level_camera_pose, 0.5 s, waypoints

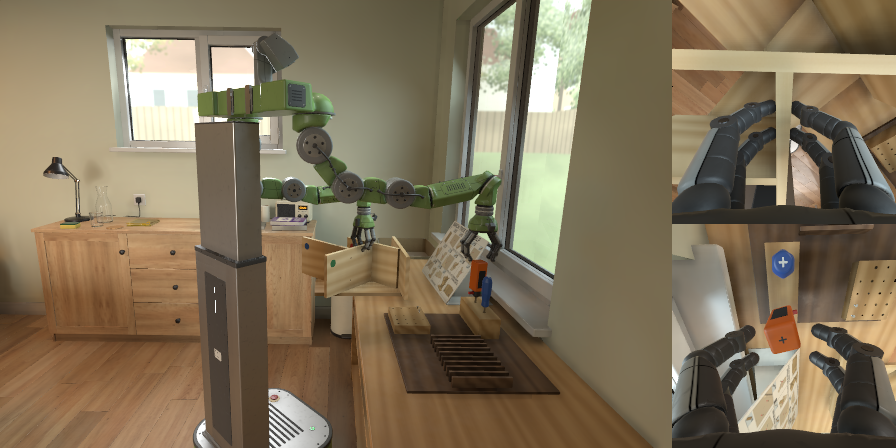R 510 381 1307, -1 100 0, -100 -1 -1, 62, tips 19 -39 146, 18 39 147, -18 39 147, -18 -39 147. L 126 447 1652, 1 100 0, 73 -1 -69, 13, tips 18 13 147, 18 -16 148, -18 -16 148, -18 13 147. Base. Camera 1362, 0 20 98, 100 -1 0
R627595577499600500400499499062t500500500i500500500m500500500r500500500 L532612663501600500573499431013t500500500i500500500m500500500r500500500 B500500500

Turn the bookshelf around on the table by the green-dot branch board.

L531612663500600500572500431032t500511500i500492499m500492499r500511499
